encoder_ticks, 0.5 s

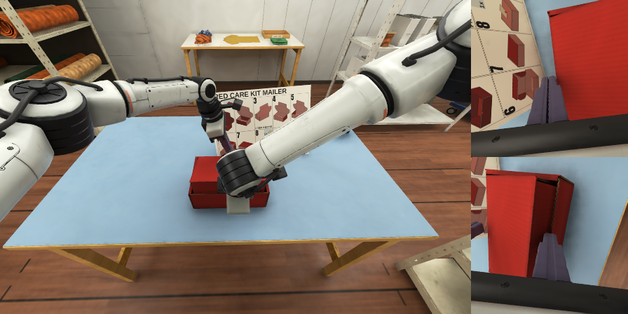R joints 112 5 -124 113 -109 60 23, 440 -4 116, 43 1 -90, -90 -2 -43, 0. L joints 93 7 -112 49 115 -62 -52, 627 23 117, 11 -25 -96, -99 -4 -10, 1. Torso joints 397. Base. Head 0 46. Camera 151 0 567, 70 0 -72, 0 -100 0
3317,2101,640,3330,809,2736,2312,0,3110,2126,774,2604,3360,1342,1455,1,397,0,0,2048,2047,2569

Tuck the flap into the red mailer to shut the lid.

3316,2100,640,3330,807,2735,2313,3,3195,2184,763,2749,3383,1285,1531,5,397,0,0,2048,2046,2569
